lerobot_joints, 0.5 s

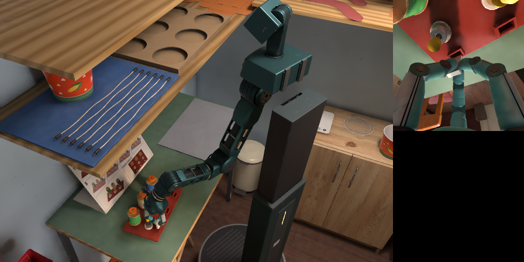R joints -84 18 88 -15 -71 -151, 143 462 948, -7 1 -100, -54 -84 3, 5, tips 0 -11 152, 9 5 152, -9 5 152. Torso joints 818. Base. Camera -610 916 2223, 56 -50 -66, -66 -75 1
{"j1.pos": -84.3, "j2.pos": 18.5, "j3.pos": 88.0, "j4.pos": -14.9, "j5.pos": -70.8, "j6.pos": -151.0, "grip.pos": 3, "thumb_x.pos": 0.0, "thumb_y.pos": -11.0, "thumb_z.pos": 151.8, "index_x.pos": 9.2, "index_y.pos": 5.3, "index_z.pos": 151.6, "middle_x.pos": -9.0, "middle_y.pos": 5.2, "middle_z.pos": 152.2, "t1.pos": 817.7, "forward.pos": 0.0, "left.pos": 0.0, "turn_left.pos": 0.0}

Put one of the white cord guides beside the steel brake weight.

{"j1.pos": -84.9, "j2.pos": 22.2, "j3.pos": 81.9, "j4.pos": -16.1, "j5.pos": -73.7, "j6.pos": -148.8, "grip.pos": 0, "thumb_x.pos": -1.0, "thumb_y.pos": -2.9, "thumb_z.pos": 147.8, "index_x.pos": 5.2, "index_y.pos": 1.3, "index_z.pos": 149.6, "middle_x.pos": -1.0, "middle_y.pos": -3.8, "middle_z.pos": 146.2, "t1.pos": 817.7, "forward.pos": 0.0, "left.pos": 0.0, "turn_left.pos": 0.0}
